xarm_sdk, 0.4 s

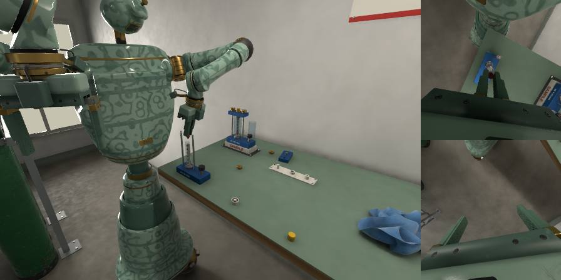R 486 -279 325, 0 0 -100, 50 87 -1, 110. L 285 121 192, -26 -8 -96, -31 95 0, 12. Base. Camera 905 -290 467, -70 60 -39, 65 76 -1
right.set_servo_cartesian([486.4, -278.7, 325.5, -179.7, -0.1, 150.0])
right.set_gripper_position(850)
left.set_servo_cartesian([285.4, 121.0, 192.5, 179.8, -16.0, -161.7])
left.set_gripper_position(94)
base.move(0.0, 0.0, 0.0)

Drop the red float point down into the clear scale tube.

right.set_servo_cartesian([486.4, -278.2, 325.7, -179.7, -0.1, 150.0])
left.set_servo_cartesian([285.4, 121.5, 189.7, 180.0, -16.1, -161.7])
left.set_gripper_position(72)
base.move(0.0, 0.2, 0.0)
